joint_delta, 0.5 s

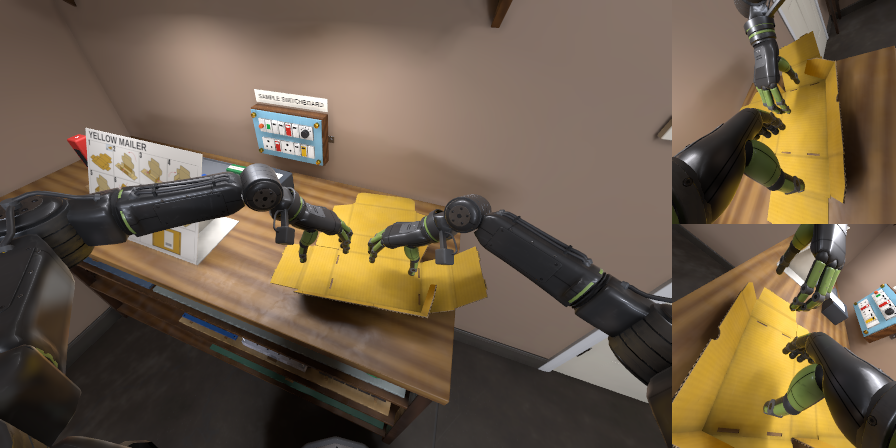R joints 66 29 -71 83 87 -60 -32, 521 -37 75, 0 2 -100, 23 97 2, 81, tips 15 -1 125, 21 96 126, 4 95 125, -13 96 122, -28 97 106. L joints 81 50 -87 106 85 -51 -4, 481 121 127, 0 1 -100, -51 86 1, 83, tips 15 3 124, 21 -96 126, 4 -96 125, -12 -97 122, -28 -97 106. Torso joints 454. Base. Head 12 43. Camera 106 18 588, 71 14 -69, 20 -98 0

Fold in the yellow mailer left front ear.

R451466496420512517376499t500499500i500498500m500499501r500500500l500500500 L500500500500500500500499t500499500i499500500r500500500l500500500 B500500500
